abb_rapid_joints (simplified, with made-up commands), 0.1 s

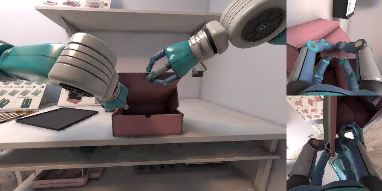R joints 80 48 -64 121 -131 40 119, 466 37 1001, 44 80 -42, -90 36 -26, 2, tips 0 -8 123, 8 0 123, 0 8 123, -8 0 122. L joints 79 43 -80 131 -162 110 156, 489 152 914, 88 17 -44, 13 80 59, 9, tips 0 13 120, 11 0 121, 0 -10 120, -9 0 120. Torso joints 346. Base. Head 9 10. Camera 170 14 993, 97 15 -17, 15 -99 0
T_ROB_R: MoveAbsJ [80.1,47.8,-63.6,120.8,-131.0,40.2,118.8], v10, fine, tool0;
T_ROB_R: g_MoveTo 2.4;
T_ROB_R: Set_thumb [0.0,-8.0,122.6];
T_ROB_R: Set_index [8.0,0.0,122.5];
T_ROB_R: Set_middle [0.0,7.8,123.2];
T_ROB_R: Set_ring [-8.2,0.0,122.0];
T_ROB_L: MoveAbsJ [78.6,43.4,-79.5,131.4,-162.3,110.0,155.6], v10, fine, tool0;
T_ROB_L: g_MoveTo 9.2;
T_ROB_L: Set_thumb [0.0,12.7,119.8];
T_ROB_L: Set_index [11.0,0.0,120.5];
T_ROB_L: Set_middle [0.0,-9.9,120.0];
T_ROB_L: Set_ring [-9.3,0.0,119.5];
Set_torso [345.5];
Set_base [0.0,0.0,0.0];
Set_head [8.8,9.6];

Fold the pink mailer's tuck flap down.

T_ROB_R: MoveAbsJ [80.1,47.6,-63.7,120.6,-131.0,40.2,118.8], v10, fine, tool0;
T_ROB_R: g_MoveTo 0.0;
T_ROB_R: Set_thumb [0.0,2.4,116.7];
T_ROB_R: Set_index [-6.2,0.0,114.3];
T_ROB_R: Set_middle [0.0,-8.2,113.9];
T_ROB_R: Set_ring [5.6,0.0,113.2];
T_ROB_L: MoveAbsJ [78.3,45.7,-76.8,136.5,-158.9,111.1,155.2], v300, fine, tool0;
T_ROB_L: g_MoveTo 29.5;
T_ROB_L: Set_thumb [0.0,21.7,124.8];
T_ROB_L: Set_index [22.0,0.0,124.5];
T_ROB_L: Set_middle [0.0,-21.9,124.0];
T_ROB_L: Set_ring [-22.3,0.0,124.5];
Set_base [-0.2,0.0,0.0];
